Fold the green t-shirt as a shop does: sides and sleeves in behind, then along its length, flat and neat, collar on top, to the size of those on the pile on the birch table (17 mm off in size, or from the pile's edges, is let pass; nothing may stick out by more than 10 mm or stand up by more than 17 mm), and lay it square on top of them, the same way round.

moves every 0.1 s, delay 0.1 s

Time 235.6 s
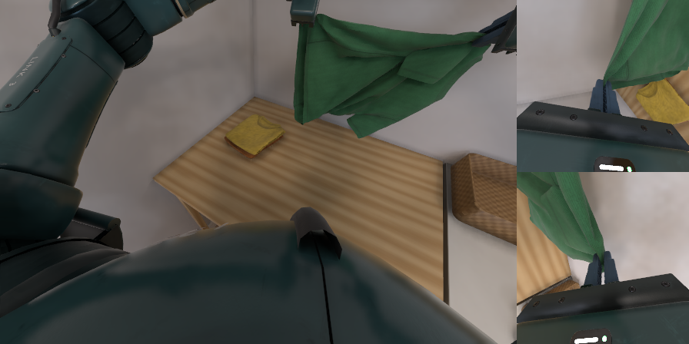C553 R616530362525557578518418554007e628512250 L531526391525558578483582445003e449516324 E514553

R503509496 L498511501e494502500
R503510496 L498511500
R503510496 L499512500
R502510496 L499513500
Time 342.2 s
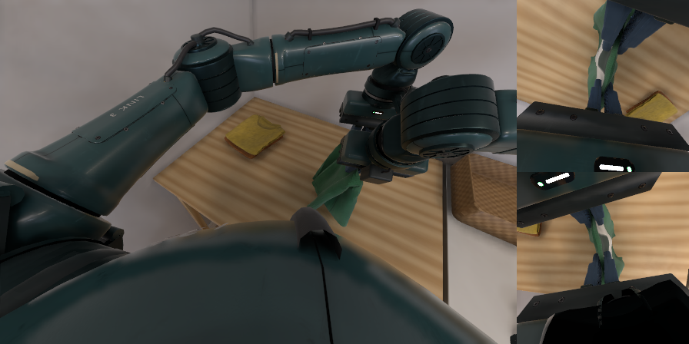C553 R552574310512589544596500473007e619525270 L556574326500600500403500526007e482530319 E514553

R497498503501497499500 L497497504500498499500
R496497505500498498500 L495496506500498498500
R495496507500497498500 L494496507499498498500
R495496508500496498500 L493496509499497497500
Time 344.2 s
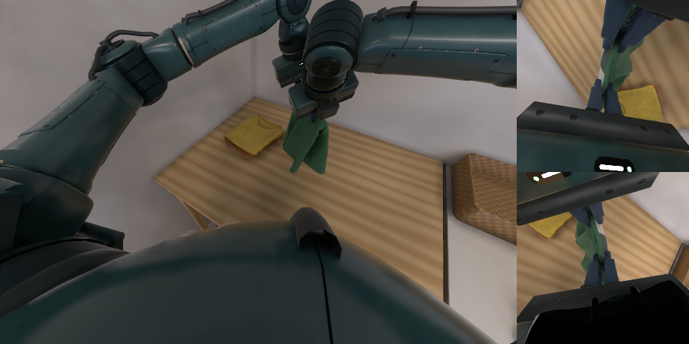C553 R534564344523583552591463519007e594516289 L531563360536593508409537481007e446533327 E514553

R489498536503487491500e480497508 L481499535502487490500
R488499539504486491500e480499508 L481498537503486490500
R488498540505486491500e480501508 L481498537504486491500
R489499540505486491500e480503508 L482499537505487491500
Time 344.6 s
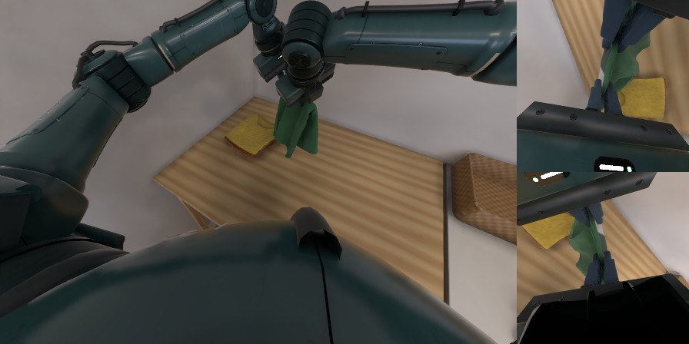C553 R529563360523577560580450534007e585515293 L523563376546587520421550466007e437537326 E514553

R490499540505487491500e480503507 L482499537505487491500
R490499539505488492500 L483499536505488491500
R491499537506489492500 L486499533505489492500
R493500533506490493500 L488500530505490493500e494502499
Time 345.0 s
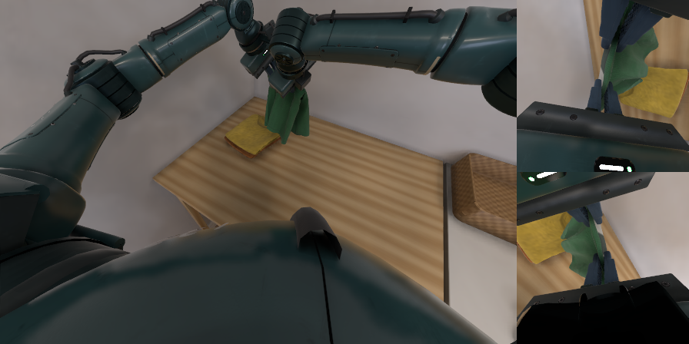C553 R524562378521569569565438544007e575516296 L515562391552578535435563456007e432540325 E514553

R494501529505491494500 L490500527505491494500
R495500526504492495500 L491500524505492495500
R495500525504493496500 L492501522504493496500
R495502523504494497500 L492501521504494496500
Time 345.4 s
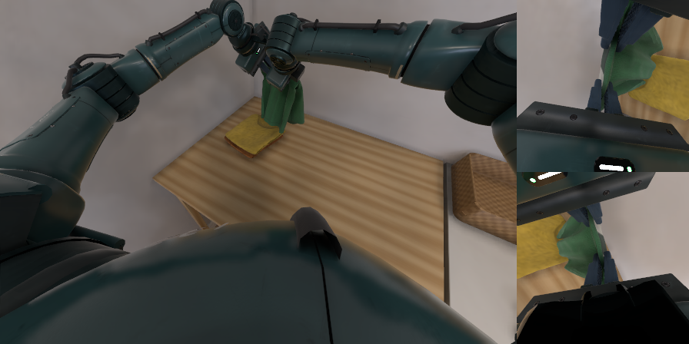C553 R521562390517563576553429547007e568520298 L510562403553571547447571453007e430541325 E514553

R496502521504494497500 L493501520504495496500
R497502520504495497500 L494501517503495496500
R497502519504495497500 L495501516503495497500
R498502517503496497500 L496502515503495497500
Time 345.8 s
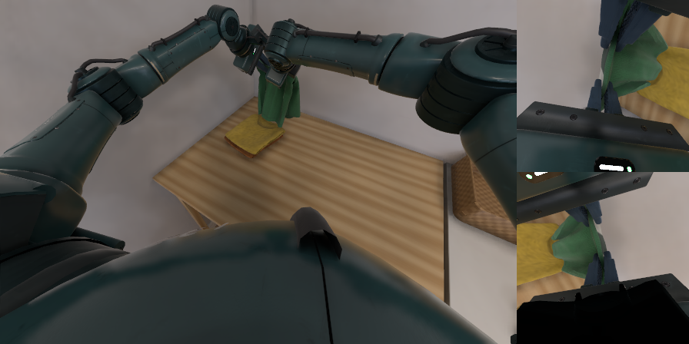C553 R519563399514558580546424547007e563524300 L507562411553565555455576453007e431542325 E514553

R498502515503496498500 L496502514503496497500
R498502513503497498500 L496502512503497498500
R498502512502497498500 L497501511503497498500
R499503511502498498500 L498502510502497498500
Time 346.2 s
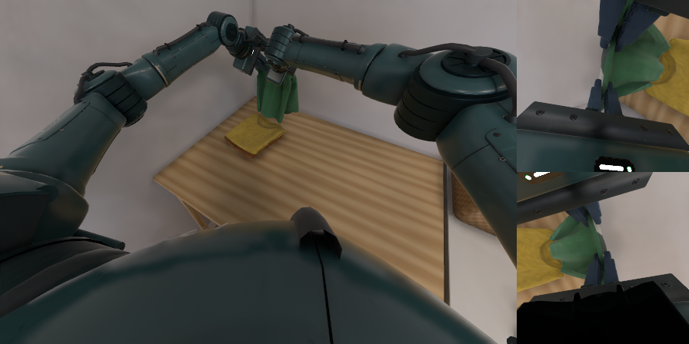C553 R517563406511554583540421546007e558527300 L506563417552561560460579454007e432544325 E514553

R499502509502498499500 L499502509501498499500
R500501507502498499500 L499502507501498499500
R500501506 L499501506502499499500
R500502506501499499500 L498502505501499499500
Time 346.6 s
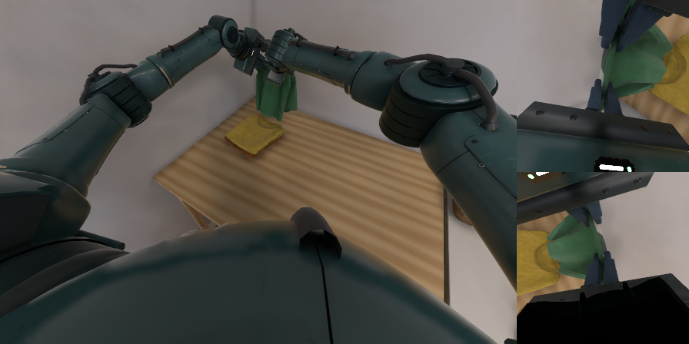C553 R517564410510552585538419545007e554530300 L505564421551559563463581455007e434544325 E514553

R500501505 L499501505501499499500
R500501504501500499500 L500501504
R500501503
L500500501
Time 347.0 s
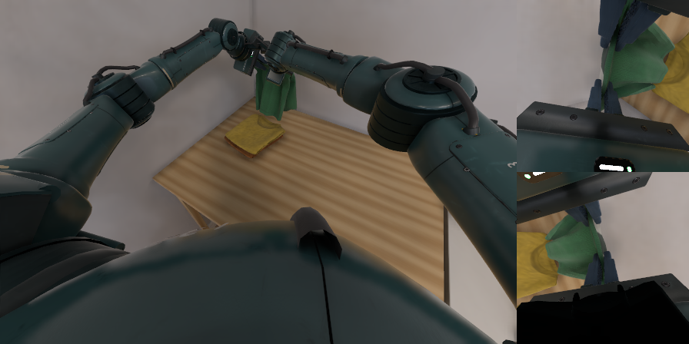C553 R517565412510551586537418544007e550532300 L505565423551558564464582455007e435545326 E514553

hold
hold
hold
hold
hold
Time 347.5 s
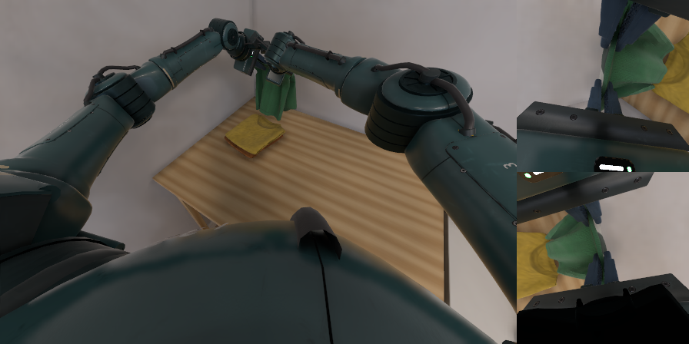C553 R517565412510551586537418544007e550532300 L505565423551558564464582455007e436545326 E514553

hold
hold
hold
hold
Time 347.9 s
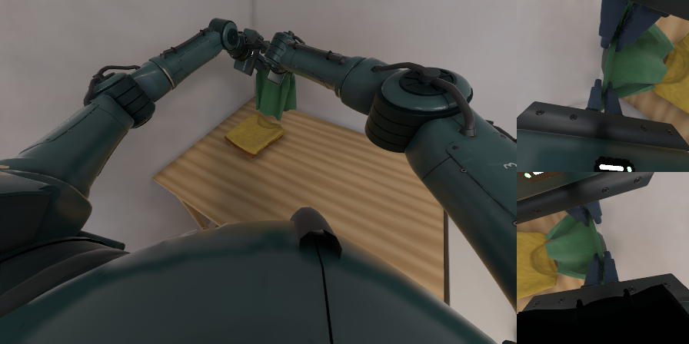C553 R517565412510551586537418544007e550532300 L505565423551558564464582455007e435545326 E514553

hold
R501499498499499500500 L499500497
R502499495 L499500494499499500500
R502499492499500500500e513489500 L500499491498499500500
R502499489498500501500e516489500 L500498489498499501500
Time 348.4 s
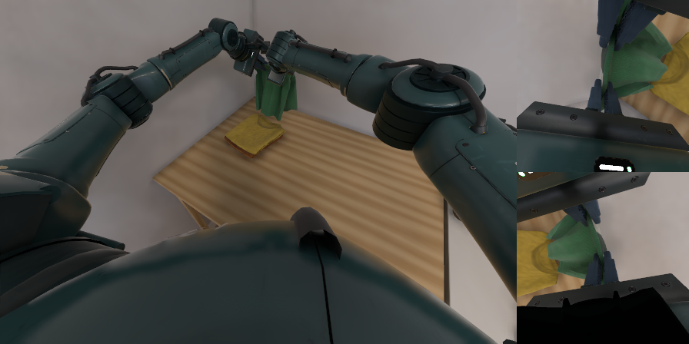C553 R517565411509552585536419546007e552531300 L505565421550558564464581454007e434545325 E514553

R502498486497499502500e522490499 L500499486498499502500
R502499484497499502500e522491499 L501499484498499502500
R502498481497498502500e524489498 L501498481497499502500
R502498478497498502500 L502499478496498502500
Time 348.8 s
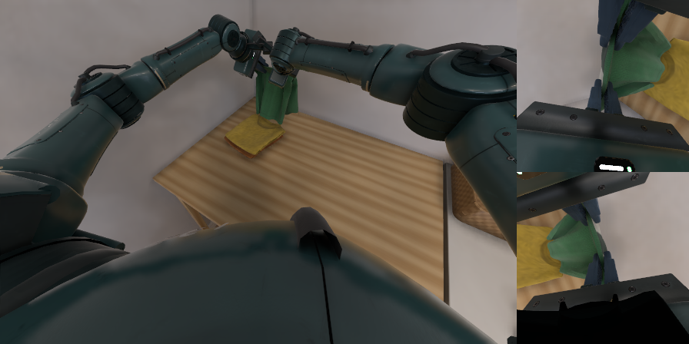C553 R518565404506555583538422549007e560527300 L505564414548562563462579451007e430545325 E514553

R503498476496498503500 L502498475496498503500
R503499474495498503500 L502498473496498503500
R503498471495498503500 L502498471495498503500e490491498
R503498469495498503500 L503499469495498503500e491492498
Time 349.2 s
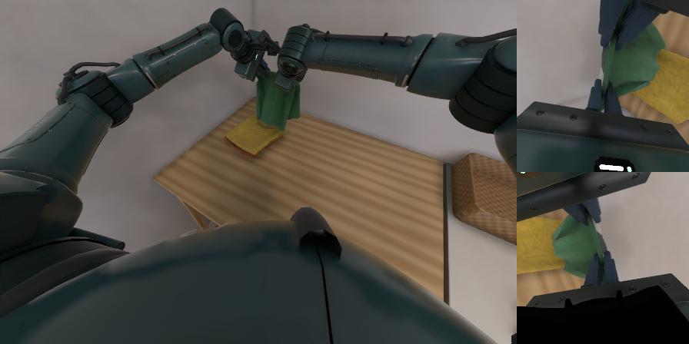C553 R519564393501560580540426555007e572523298 L506564403543567560461574445007e426543324 E514553

R503499467495497503500 L503499466495498504500
R503500466495497504500e527491489 L503499464494497504500
R504500464494497504500e525492489 L503499463494497504500
R504500463494497503500e524493488 L503501461494497503500
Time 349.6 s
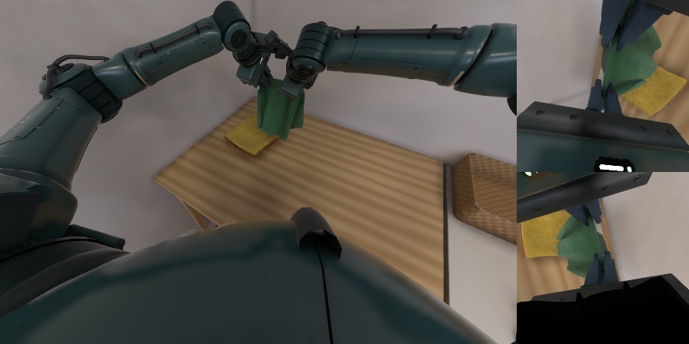C553 R521563381496565576541432560007e584519294 L507563390538573557460568439007e423540323 E514553

R504501462494497503500e525493486 L504501460494497503500
R505501461494496503500 L505500459494497503500
R506502460494496503500 L505501458494496504500
R505502460495496503500 L505502458494496504500
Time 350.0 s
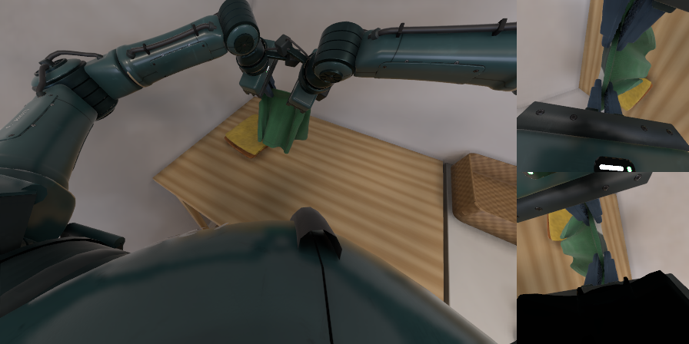C553 R524564362488571569541440569007e595516289 L509564370531580552460560431007e422538323 E514553

R505502460495496503500 L505502457494496503500
R505503460494496503500 L505502456494496503500
R505503460494496503500e519498483 L505503457494496503500
R504503461494496503500e518497483 L504503459494497503500
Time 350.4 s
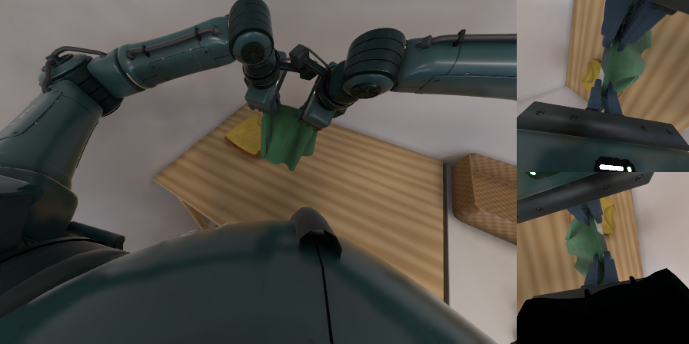C553 R526565344481576563539447576007e606516282 L512565352524585547462553424007e425537324 E514553

R503503463494496502500e516500485 L503503460494497503500
R503503464494496502500e515501485 L502503461494496503500
R502504465494496503500e514501485 L502503463494496503500
R501504466494496503500e512501486 L501503464493497503500e514494503
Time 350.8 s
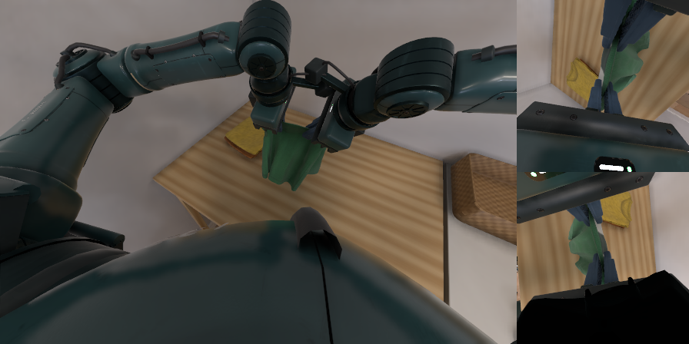C553 R528566327474580555536455582006e613516275 L513566334518589541465545418007e430536325 E514553

R500504469493497503500 L500504466493497503500e510487502
R500504471493497502500 L499504469493497503500e509485501
R499505472493497502500 L499505471493497503500e510485500
R499506474493497503500 L499506473493498503500e508487500
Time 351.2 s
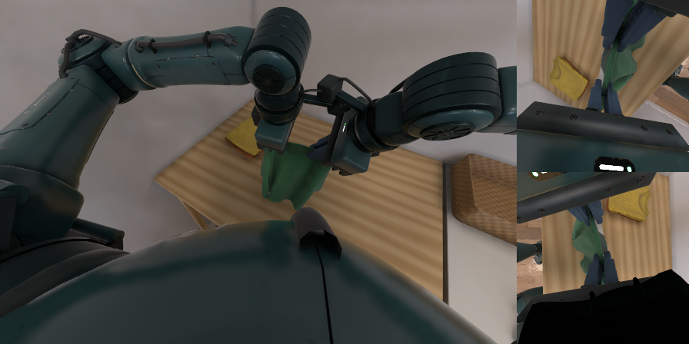C553 R529568314469583546534465587006e618516269 L513568320512593533467535413007e436531326 E514553

R498506477493498503500 L498506476493498502500e506492500
R498507480494498502500 L498506478493498502500
R498507482494498502500 L498506480494498502500
R499505484495498502500 L498505483495498502500
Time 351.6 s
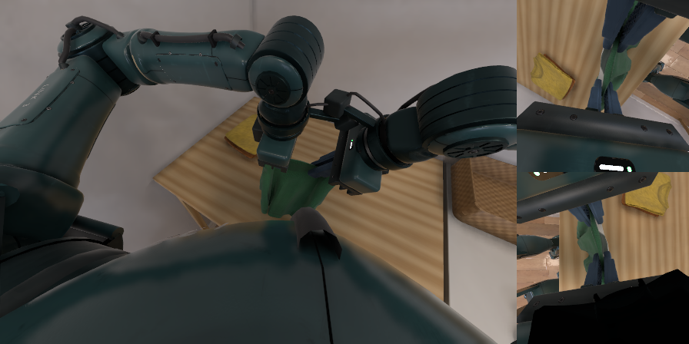C553 R528571304465586536532474591006e621518266 L512570310508597524469526409007e439528326 E514553

R498504486495498502500 L498505486495499502500
R498504490496499501500 L499504489496499501500
R499503493497499501500 L499503492497499501500
R500502494498499501500 L499502494497500501500
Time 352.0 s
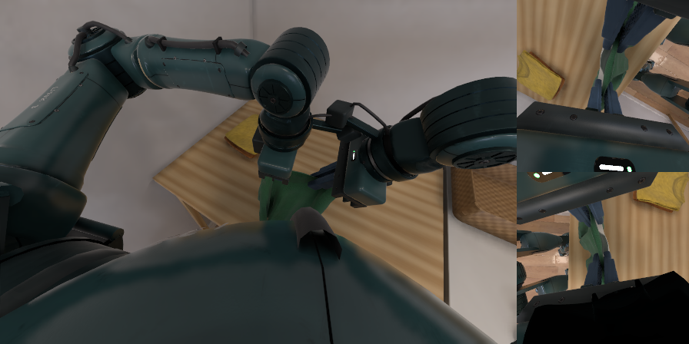C553 R528572299462588530531481593006e622520265 L512572304506598519470520407007e441529326 E514553

L500501496
R500501499
hold
hold
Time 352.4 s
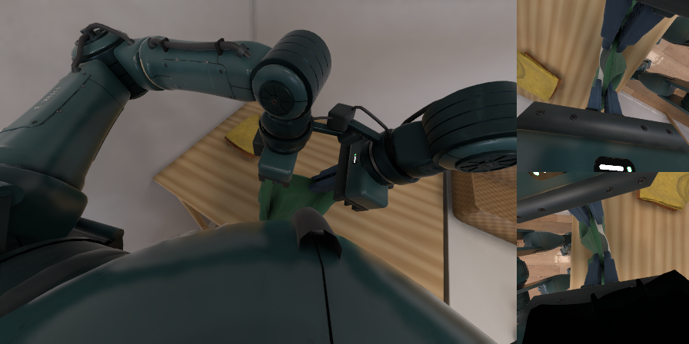C553 R528573297461588529530482594006e622520264 L512573303505598517470518406007e442530327 E514553

hold
hold
hold
hold
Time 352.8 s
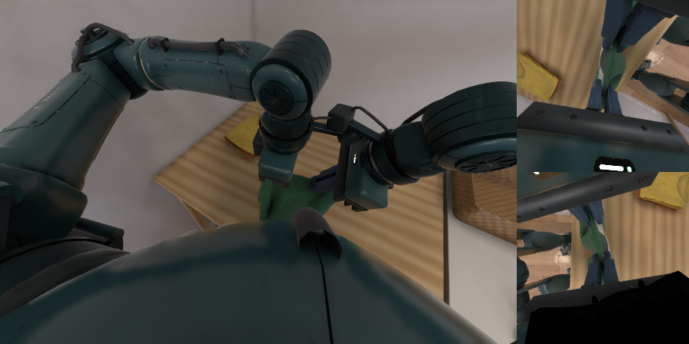C553 R528573297461588529530482594006e622520264 L512573303505598517470518406007e442530327 E514553

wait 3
R499503499499500500500 L500503500
R498506499498501500500 L500506500499499501500
R499508500498501501500 L499508500
R500508500498500501500 L499509500498500500500
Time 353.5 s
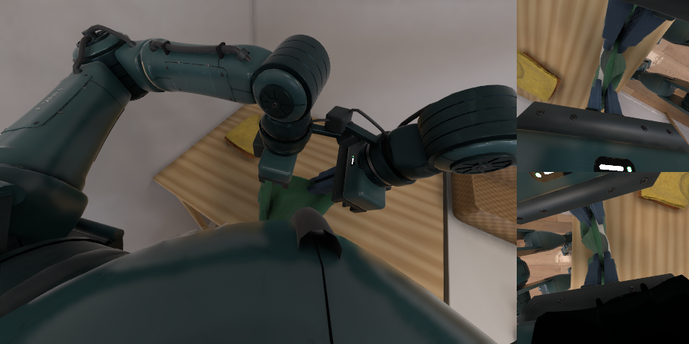C553 R527574297461588528531484594006e622521265 L512574303505599516470517406007e442531327 E514553

R499510500 L499510500498500500500
R498511500498500501500 L499511501498500501500
R499512501497500501500 L499513501497500501500
R500513502497500501500 L500513502497500501500
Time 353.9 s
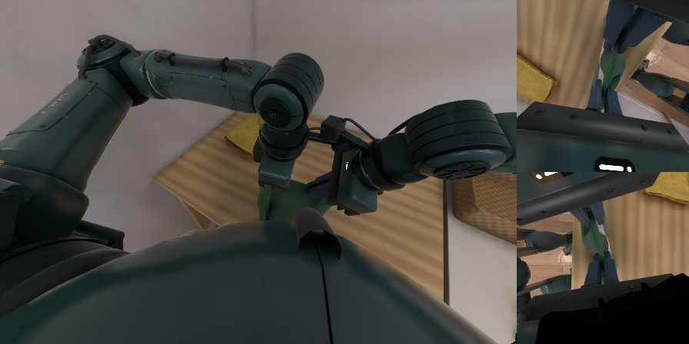C553 R527579297460588526531487594006e622524266 L511579303504599514470514406007e441534327 E514553

R501514505498500501500 L501514505498500501500
R503515509498500501500e500506501 L503515509498500501500
R505516513497500501500 L504516513497500501500
R506517516497500501500 L505516517497500501500
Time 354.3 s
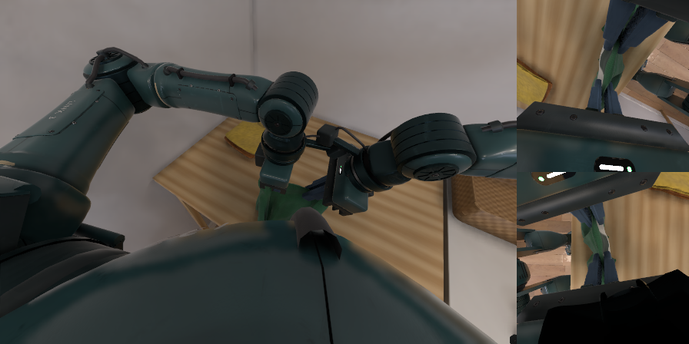C553 R527585300459588522531491595006e622527267 L512585305502599510470510405007e440538327 E514553

R507517520497500501500 L507517520497500501500
R508517522497500501500 L508518522497500501500
R509518523497500501500 L509518523497500501500
R509518524497500501500 L508519523497500501500
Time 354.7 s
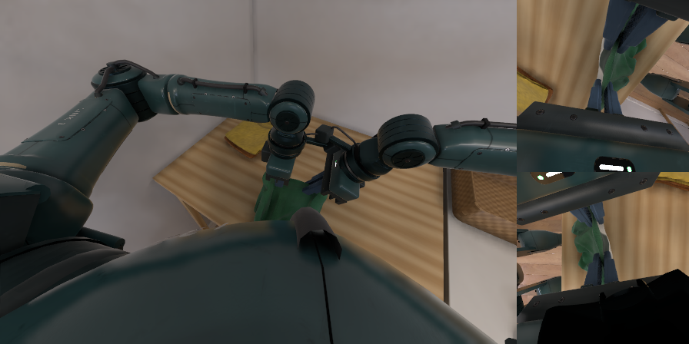C553 R530592308458589518531496595006e622531268 L514592314501600505470505405007e440542326 E514553

R508518522496500501500 L508519522497500501500
R507519520496500501500 L507519521496500501500
R507520519497500502500 L506520520496500501500
R507521519497501502500e494510507 L506521518497500501500
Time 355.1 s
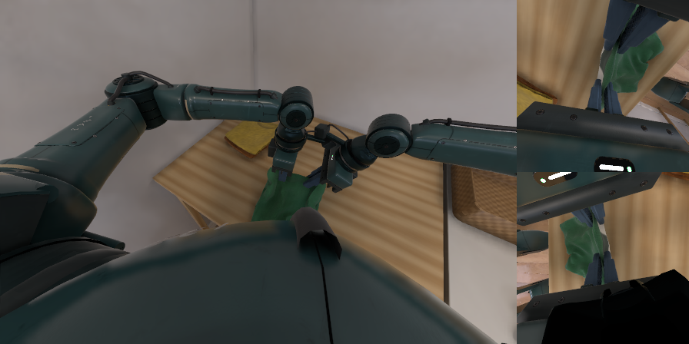C553 R533601318457589513531501595006e620537271 L518601324499600499470499405007e443547326 E514553

R507521518496501501500 L506522518497500501500
R506521517496500501500 L506521518497500501500
R506519518497500501500 L506519517496500501500
R507517517497500501500 L506517517497500501500
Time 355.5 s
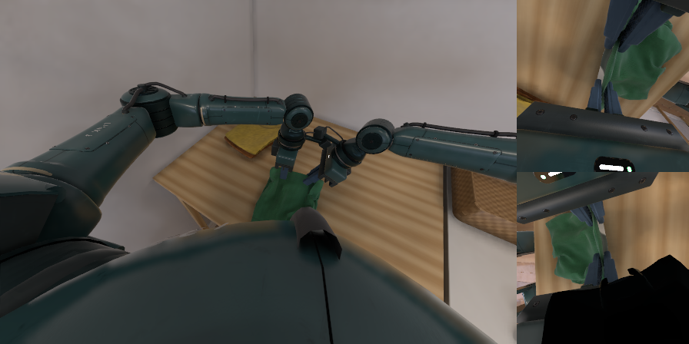C553 R536610326455589508531508595006e617542274 L520610332497600494469493405007e447551325 E514553

R507514517497500501500 L506515517497500501500
R506511517497500501500 L506512517497500501500
R505509517497500501500 L505509517497499501500
R506507517497500501500 L505507517498500501500
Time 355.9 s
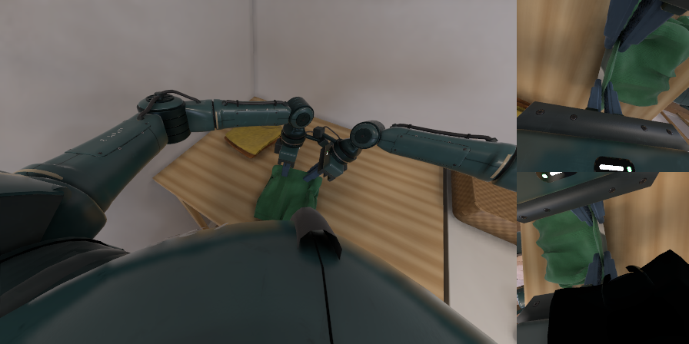C553 R539616333453588503531513594006e613547277 L523617339496599488470487406007e454554325 E514553

R506505516498500501500 L505505516498500501500
R506504515498501501500e491502508 L505504515498500500500
R505504514498501501500 L505503514498500500500
R504502514498500500500 L505503514499500501500
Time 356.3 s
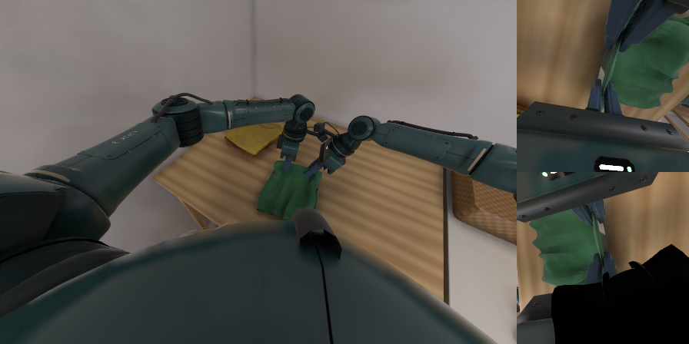C553 R541619341452588500531517594006e609549281 L525619346495599484470483406007e460555323 E514553

R504502512498500500500 L504502513499500501500
R504501511 L503501512499500501500
R504501510499500501500 L503501510
R503500508 L503501508499500500500
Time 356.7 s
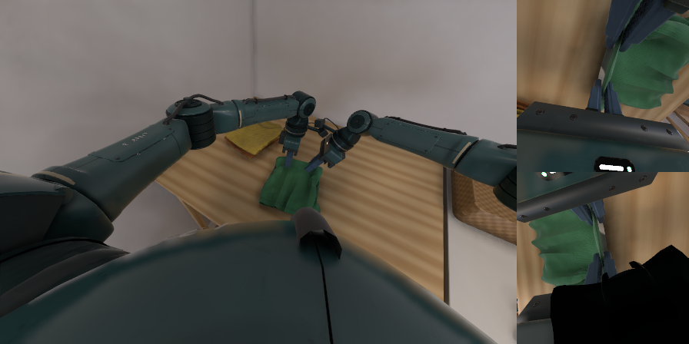C553 R543620346452588498531520593006e605551284 L527620352494598482470481407007e468555322 E514553

R502500504 L502500505
hold
R500500500 L500500500
hold
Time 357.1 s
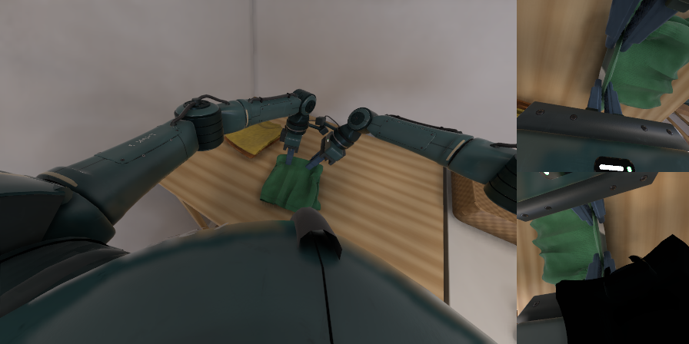C553 R544620348451587497531521593006e603552285 L528620354494598481470480407007e471555321 E514553

R500501501
R501502503 L501502502500500501500
R501503506 L501503504
R502503507 L502504504
R502503506499500500512 L502504505500500500511
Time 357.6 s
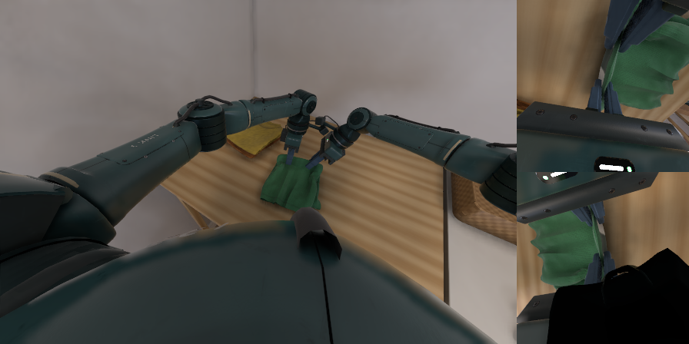C553 R544621350451587497531520593006e602552285 L528621355493598481470480407007e473555320 E514553

R501502503
L500501501
R500500500
R500500500500500500514 L500500500500500500514
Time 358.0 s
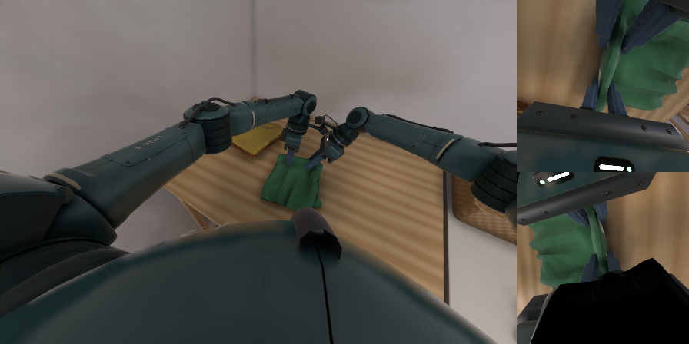C553 R544622351451587496530521593018e600553286 L529622356493598481470480407018e476555319 E514553

hold
hold
hold
R501500501501500500500 L500499501
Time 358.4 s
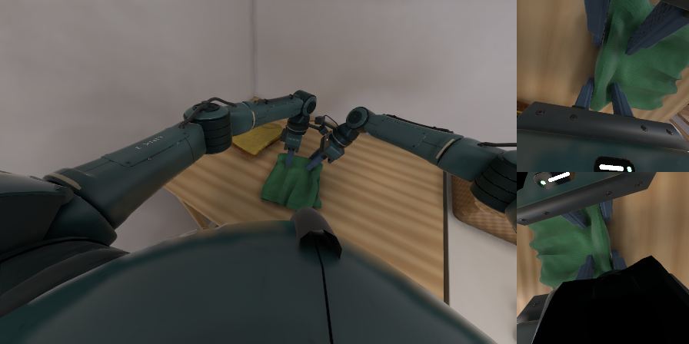C553 R544622351451587496530521593032e600553286 L529622356493598481470480407032e476555319 E514553

R501499503502500499500 L501498504502500499500
R502497506504500498500 L503497507504500499500
R503494509506500498500 L503495509506500498500
R504493511507500498500 L504493510507500498500
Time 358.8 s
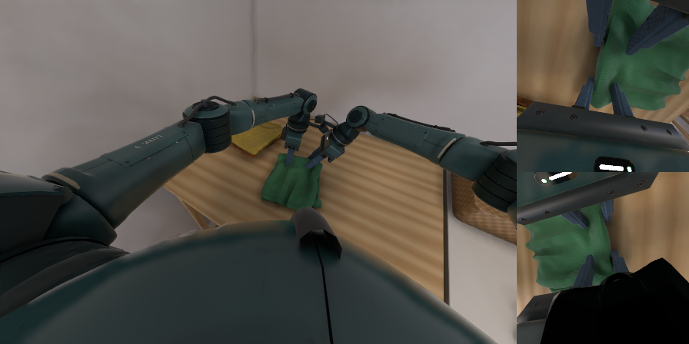C553 R545621353453588500531516594032e600552286 L529621358494599485470484406032e476554319 E514553

R504492512507500498500 L503492511507500498500
R504490511507500497500 L504490511507500497500e492490505
R504486511508500497500 L504486512508500497500
R504483510508500498500e506486499 L504483511508500497500
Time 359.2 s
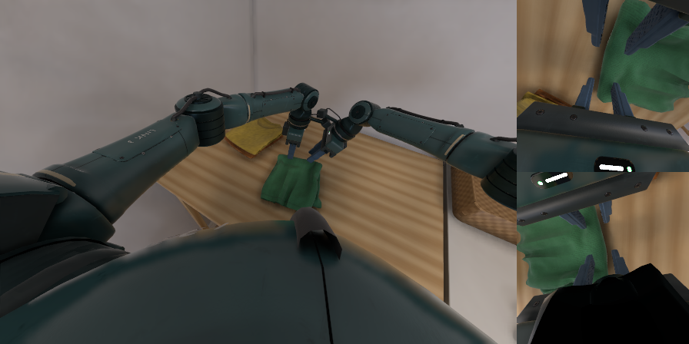C553 R546617358456589510531505595032e601550286 L531617363498600496469495405032e473552321 E514553

R503481509507500498500e506486498 L504481509506500498500
R502480507505500498500e504488499 L502480506505500498500
R500480502504500498500 L501479502505500498500
R499481497504500499500 L499481497504500499500
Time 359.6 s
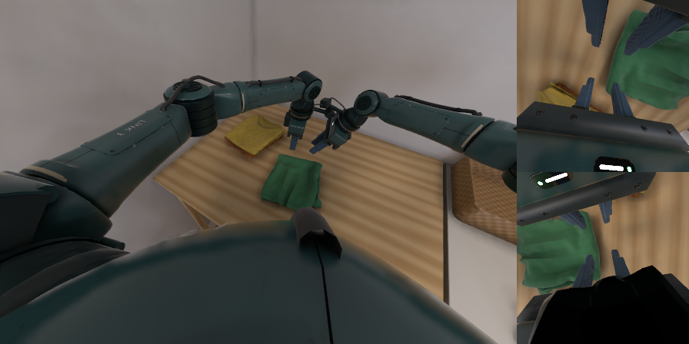C553 R548609362458589518531495595032e604545285 L532609367501600506470506405032e469547323 E514553

R498482493503500499500 L498482494503500499500
R497484492502500499500 L497484492502500499500
R497487492 L497487491
R497490492501500500500 L497489492
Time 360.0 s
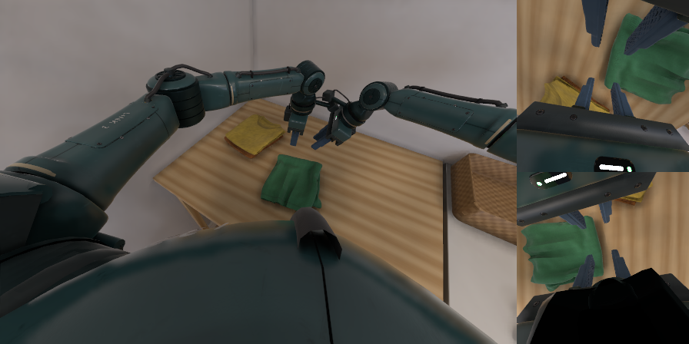C553 R547601359460589522531490595032e608540283 L531601364502599510470510405032e463543325 E514553

R499494495 L498494495500500500500
hold
hold
hold
hold
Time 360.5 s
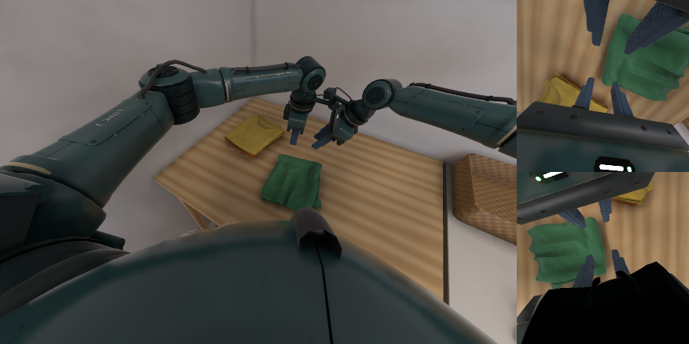C553 R546599357460589523531490595032e609538282 L530599362502599510470511405032e460542326 E514553

hold
R501500498499503500500 L498500499500498500500
R502500495498506500500 L496500497499495499500
R503500493497507500500 L494500496498492499500
R503500493496508501500 L494500496498491499500
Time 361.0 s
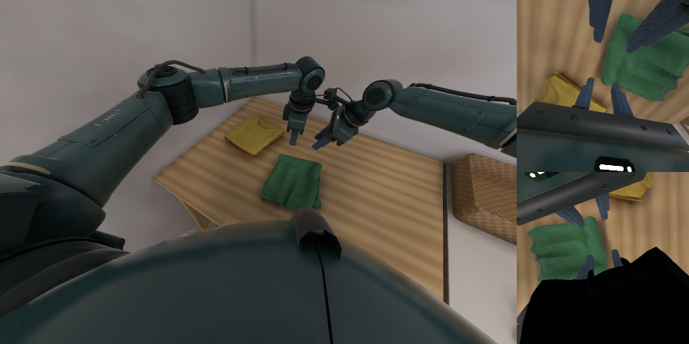C553 R547599356461589523535491593032e610538281 L530599361503599510473510404032e459542326 E514553

R503500491496509501500 L493500495498491499500
R503500490496510500500e505492496 L492501494498490499500
R503500489495511500500e505491495 L491501493498488499500
R502501488495512501500e504494495 L491501492497487499503
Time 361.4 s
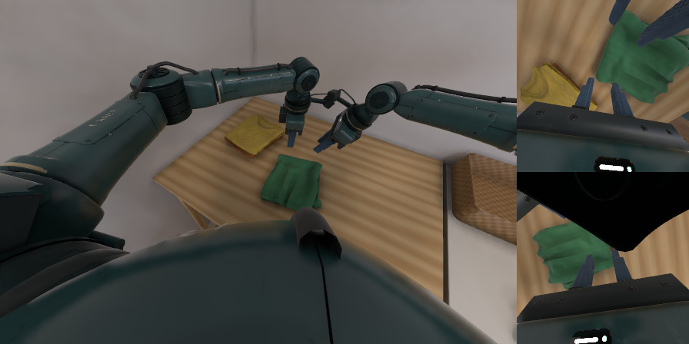C553 R548599352463590524548496588032e612536279 L526599359503600508487508401032e455543326 E514553

R503502487494512501500 L490501491497487499500
R502501486494513501503 L490501490497486499500e487501501
R501500485494514501500 L490500490497485498500e486498501
R500501483494515501500 L489501488496485498500
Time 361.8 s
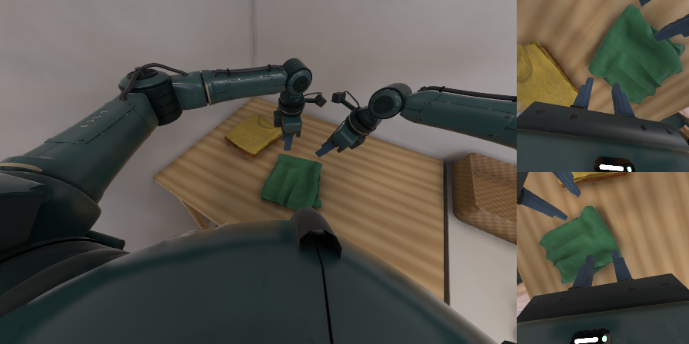C553 R549599347467591523563504577035e615533277 L522599355504600504508504400035e450543326 E514553

R500502483493516500500 L488502487496484498500
R499502483493516500500 L489503487496484498500
R497502483493516501500 L489503486496483499500
R496503482493516501500 L489503484496483499500
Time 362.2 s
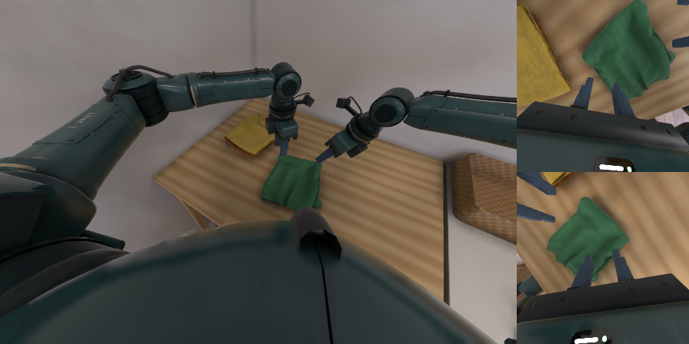C553 R549600339471593521580511559035e616531275 L518600350507600500532498405035e442545326 E514553

R496503482493517501500 L490503484497483498500
R494503481492517501500e499493500 L489503483496483498500
R492505480492517501500 L489505481496482498500
R490506478493517501500 L490506479496482498503
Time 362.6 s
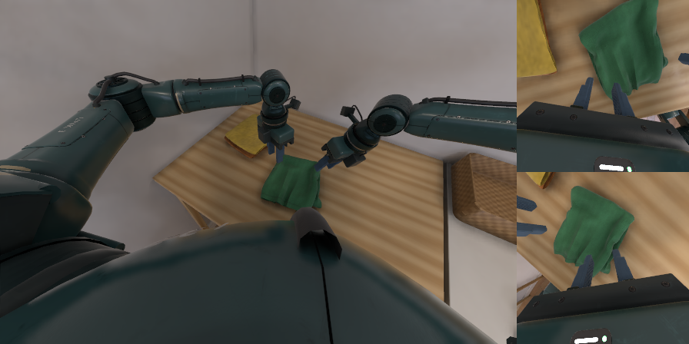C553 R547601331475595518592517535035e617529274 L513601342509600497555492417035e435547325 E514553

R489507476493516501500 L490507478496483498500
R489509476493516501500 L490508477496484499500e483504495
R489510477493516501500 L491509478496484499500
R489510479493515501503 L492510480496484498500
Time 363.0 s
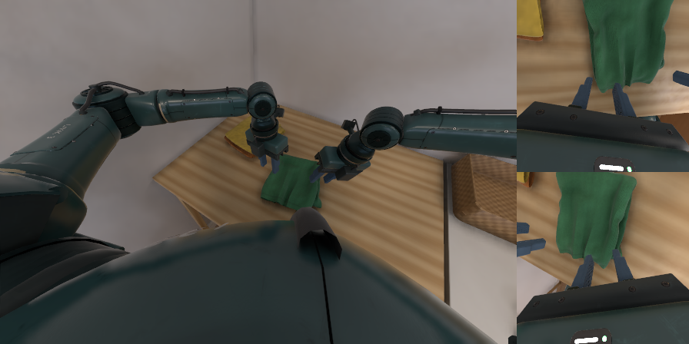C553 R543604321478597514597521509035e616528274 L508604333513599495575487435038e427550323 E514553

R490511481493514500500 L493511482497485498500
R491511484494514500500 L495510485497486499500
R493510487495513501500 L496510487497487499500
R495510490496510501500 L497510490498490499500
